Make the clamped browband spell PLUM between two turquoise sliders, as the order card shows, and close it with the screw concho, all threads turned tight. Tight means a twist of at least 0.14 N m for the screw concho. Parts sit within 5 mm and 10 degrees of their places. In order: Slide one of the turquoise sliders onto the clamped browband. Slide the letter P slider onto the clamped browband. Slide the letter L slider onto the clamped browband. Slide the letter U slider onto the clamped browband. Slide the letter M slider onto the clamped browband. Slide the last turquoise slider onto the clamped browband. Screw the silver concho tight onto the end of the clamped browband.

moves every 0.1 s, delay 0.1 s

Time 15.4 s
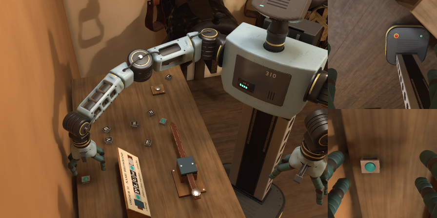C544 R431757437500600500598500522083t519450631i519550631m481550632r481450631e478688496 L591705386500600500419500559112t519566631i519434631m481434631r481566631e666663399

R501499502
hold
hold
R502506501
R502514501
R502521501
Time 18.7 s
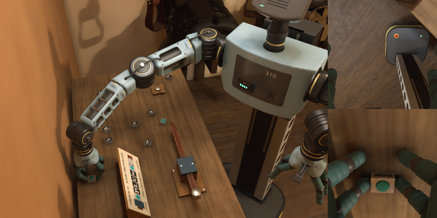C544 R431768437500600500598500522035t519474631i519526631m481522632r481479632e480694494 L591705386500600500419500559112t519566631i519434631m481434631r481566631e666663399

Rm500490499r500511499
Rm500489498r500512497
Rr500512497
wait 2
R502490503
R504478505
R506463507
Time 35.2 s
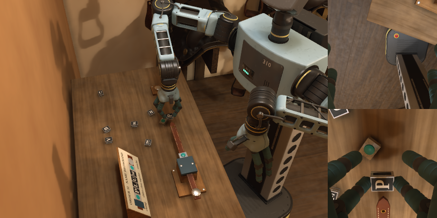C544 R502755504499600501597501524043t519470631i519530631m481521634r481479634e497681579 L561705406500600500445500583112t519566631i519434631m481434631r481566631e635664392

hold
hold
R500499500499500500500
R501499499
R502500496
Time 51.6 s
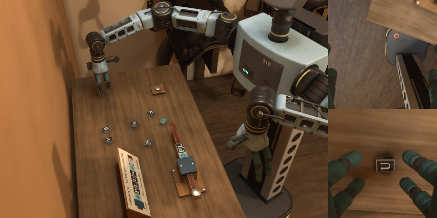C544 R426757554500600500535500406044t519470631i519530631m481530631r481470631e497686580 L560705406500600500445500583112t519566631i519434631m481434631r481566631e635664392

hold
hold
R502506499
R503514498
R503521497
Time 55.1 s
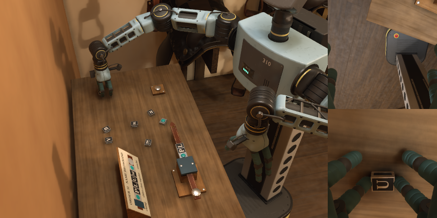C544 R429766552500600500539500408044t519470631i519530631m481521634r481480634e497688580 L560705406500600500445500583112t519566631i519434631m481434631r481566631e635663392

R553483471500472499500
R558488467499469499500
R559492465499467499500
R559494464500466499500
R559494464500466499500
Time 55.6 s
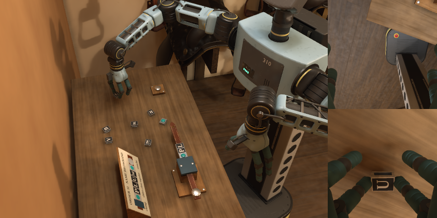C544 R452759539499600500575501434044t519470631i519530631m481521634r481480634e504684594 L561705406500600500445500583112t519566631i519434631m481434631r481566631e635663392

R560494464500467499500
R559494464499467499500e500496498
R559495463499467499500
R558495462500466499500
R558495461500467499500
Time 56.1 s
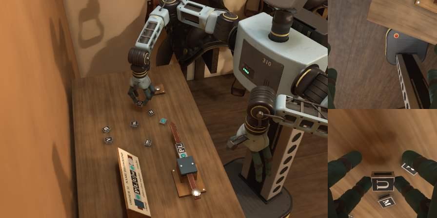C544 R475757526499600500596501472044t519470631i519530631m481521634r481480634e505684594 L561705406500600500445500583112t519566631i519434631m481434631r481566631e635663392

R556495460500468499500
R552495460499471499500
R542496462499477499500e483493467
R531498467500484499500
R518499478
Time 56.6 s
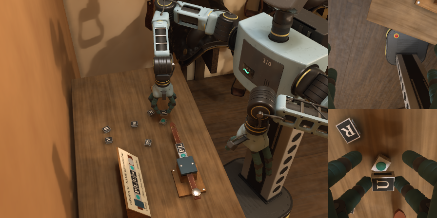C544 R499755508499600500598501518044t519470631i519530631m481521634r481480634e497681581 L561705406500600500445500583112t519566631i519434631m481434631r481566631e635664392

R509499489
hold
hold
hold
hold
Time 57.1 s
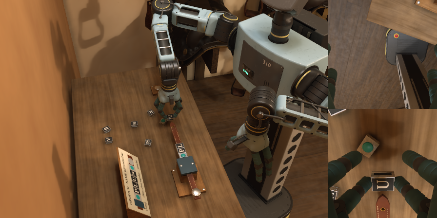C544 R503755504500600500597500523044t519470631i519530631m481521634r481480634e496680578 L561705406500600500445500583112t519566631i519434631m481434631r481566631e635664392

hold
hold
R500500501
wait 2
R501500497499499500500
R501501494
R502501492
R502500492
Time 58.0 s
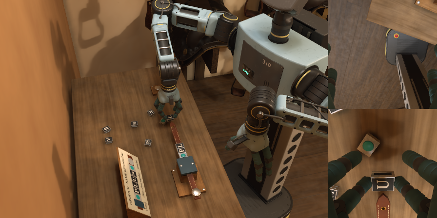C544 R502755503500600500597500524044t519470631i519530631m481521634r481480634e496681577 L561705406500600500445500583112t519566631i519434631m481434631r481566631e635664392

R502499493
R502499493
R503500492
R503500491
R503500489
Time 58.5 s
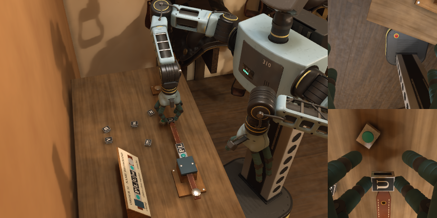C544 R503755499500600500597500524044t519470631i519530631m481521634r481480634e495680572 L561705406500600500445500583112t519566631i519434631m481434631r481566631e635664392

R504500485
R506500476
R508500467
R509500461
R509500459
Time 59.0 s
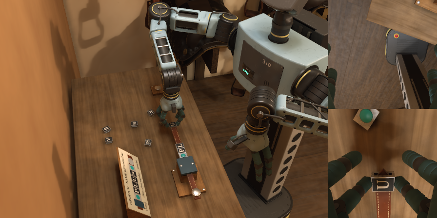C544 R505755491500600500597500524044t519470631i519530631m481521634r481480634e493680564 L561705406500600500445500583112t519566631i519434631m481434631r481566631e635664392

R510500459
R509500461e501500457
R508500467
R506500476
R504500487
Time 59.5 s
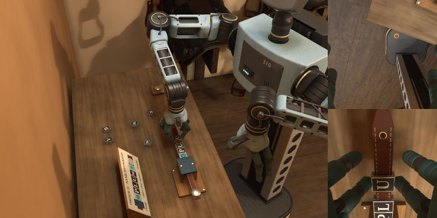C544 R510755473500600500597500524044t519470631i519530631m481521634r481480634e493680544 L561705406500600500445500583112t519566631i519434631m481434631r481566631e635664392

hold
hold
hold
hold
hold
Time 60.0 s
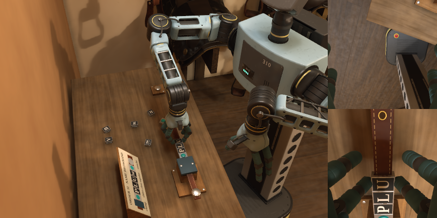C544 R510755471500600500597500524044t519470631i519530631m481521634r481480634e493680543 L561705406500600500445500583112t519566631i519434631m481434631r481566631e635664392

R501499500m500494499r500506499
R500497501500498500500m500501500r500501500
R494490504500491500500t500498500i500502500m500502500r500498500
R487483508500480500500t500495500i500505500m500504499r500496499
R477483514500465500500t500497500i500503500m500503499r500496499
R468488519500451500500t500502500i500499500m500504499r500495499
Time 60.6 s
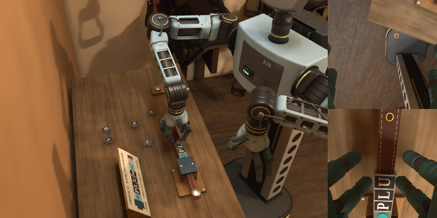C544 R508752472500600500593500538049t519467631i519532631m481525634r481477633e493679546 L561705406500600500445500583112t519566631i519434631m481434631r481566631e635664392

R463495521500442500500i500497500m500508498r500490498
R461499521500438501500m500505498r500493498
R462501520500436501500r500496499e500502519
R464502520500435501500m500500499r500500499e500503515
R466502519500435501500m500499500e500504513
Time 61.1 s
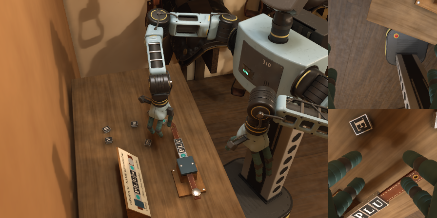C544 R491750480501600500531500595044t519470631i519530631m481531631r481469631e492680556 L561705406500600500445500583112t519566631i519434631m481434631r481566631e635664392

R468503519500435500500m500499500e501504514
R469503519500435501500e501504513
R471502519500435501500e501504512
R473502520500435501500e501504512
R475503522500435500500e501505511
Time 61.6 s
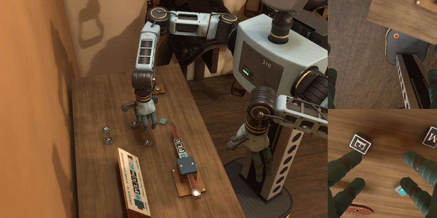C544 R479751486500600500448500585044t519470631i519530631m481530631r481470631e493682560 L561705406500600500445500583112t519566631i519434631m481434631r481566631e635664392

R477504523500436500500e502503513
R479506523500439500500
R483511521500448501500
R487516517500460501500
R493513511500475500500
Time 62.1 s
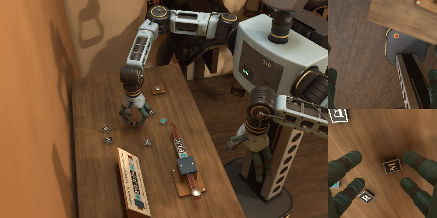C544 R468754495500600500401500511044t519470631i519530631m481530631r481470631e493684566 L561705406500600500445500583112t519566631i519434631m481434631r481566631e635664392

R497507505
hold
hold
hold
R501506500
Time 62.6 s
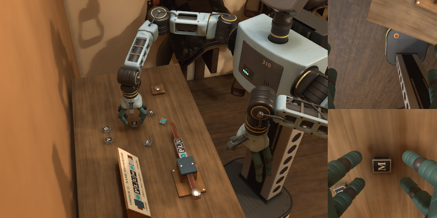C544 R466757497500600500401500489044t519470631i519530631m481530631r481470631e493685567 L561705406500600500445500583112t519566631i519434631m481434631r481566631e635664392

R502514499
R502521499
R502524499
R502522499
R501518500
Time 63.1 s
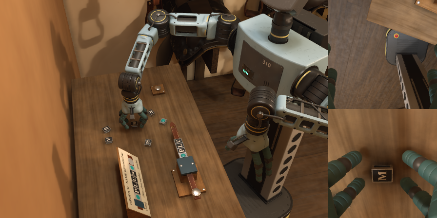C544 R466765497500600501401500489044t519470631i519530631m481530631r481470631e493688566 L561705406500600500445500583112t519566631i519434631m481434631r481566631e635664392

R501511501
R501505501
hold
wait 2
Rm500490501r500509501
Rm500491501r500508502
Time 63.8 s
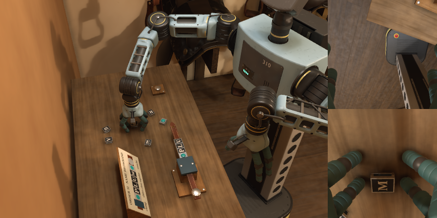C544 R466769497500600500401500489044t519470631i519530631m481530631r481470631e493690565 L561705406500600500445500583112t519566631i519434631m481434631r481566631e635664392

Rm500491501r500508501
Rm500490500r500510500
Rm500489499r500511499
Rm500488498r500511499
Rr500512498
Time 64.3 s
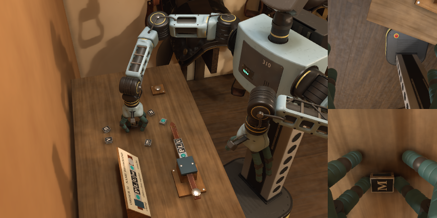C544 R466768497500600500401500489044t519470631i519530631m481521633r481479633e493690565 L561705406500600500445500583112t519566631i519434631m481434631r481566631e635664392

hold
hold
R503491501500510500500
R506483501500521500500m500488497
R510479502500537501500
R514480504500549501500
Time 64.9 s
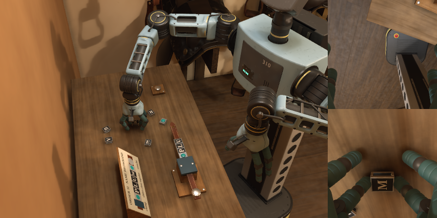C544 R468764497500600500401500510044t519470631i519530631m481521634r481479634e493688567 L560705406500600500445500583112t519566631i519434631m481434631r481566631e635664392

R517484506500558500500e503491510
R518488508500562500500
R520491509500564500500
R521492510500564500500
R523493511500565499500
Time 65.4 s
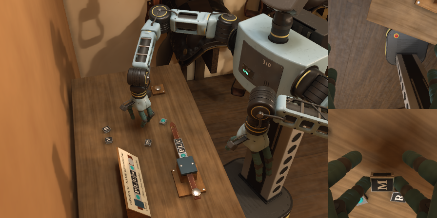C544 R475759500499600500446499584044t519470631i519530631m481520634r481479634e494685572 L561705406500600500445500583112t519566631i519434631m481434631r481566631e635664392

R525494512500565499500e505496514
R527495512500565500500
R529495511500564500500
R531495510500564500500
R533496508500564499500
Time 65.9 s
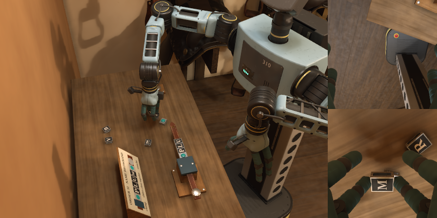C544 R485757505499600500529500596044t519470631i519530631m481520634r481479634e496685578 L561705406500600500445500583112t519566631i519434631m481434631r481566631e635664392

R534496505500564499500
R535496501500561499500e501499502
R531496495500552499500e498498495
R526497491500541499500e496497490
R517498492500525499500
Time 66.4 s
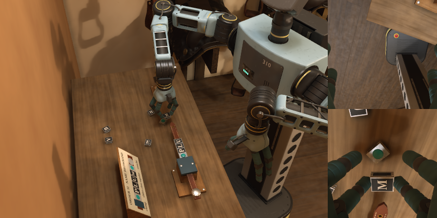C544 R500755505500600500594500534044t519470631i519530631m481520634r481479634e497684580 L561705406500600500445500583112t519566631i519434631m481434631r481566631e635665392

R509499495
hold
hold
hold
R501499501500500500500
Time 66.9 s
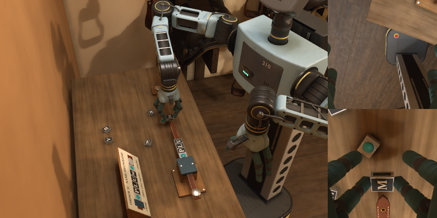C544 R502755504500600500597500524044t519470631i519530631m481520634r481479634e497684579 L561705406500600500445500583112t519566631i519434631m481434631r481566631e635665393

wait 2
R501500497
R502500494
R503500492
R503500492
R503500493
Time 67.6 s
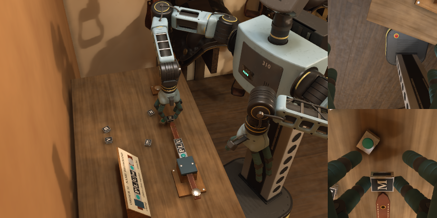C544 R503755502500600500597500524044t519470631i519530631m481520634r481479634e496684576 L561705406500600500445500583112t519566631i519434631m481434631r481566631e635665393

R502500493
R502500493
R503500492
R504500489
R504499484
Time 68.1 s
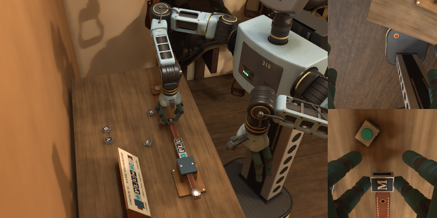C544 R504755499500600500597500524044t519470631i519530631m481520634r481479634e495684573 L561705406500600500445500583112t519566631i519434631m481434631r481566631e635665393

R506500474
R508500465
R510500458
R510500457
R509500464
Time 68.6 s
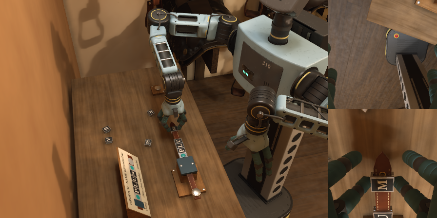C544 R507755485500600501597500524044t519470631i519530631m481521634r481479634e492684561 L561705406500600500445500583112t519566631i519434631m481434631r481566631e635665393

R507500475
R504500487
hold
hold
hold
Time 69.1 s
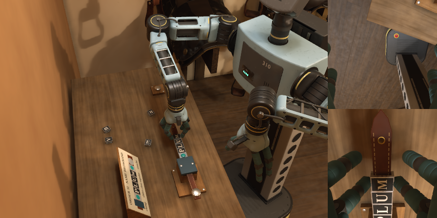C544 R509755477500600500597500524044t519470631i519530631m481521634r481479634e492685550 L561705406500600500445500583112t519566631i519434631m481434631r481566631e635665393

hold
R500499500m500491498r500509498
R500497502500499500500m500497499r500503499
R496489509500493500500t500499500i500501500m500501500r500499500e500493510
R490481520500485500500t500496500i500504500m500503500r500497500e501489522
R480480540500471500500t500495500i500505500m500504499r500495499e503490543
R472485557500458500500t500499500i500501500m500507499r500493499
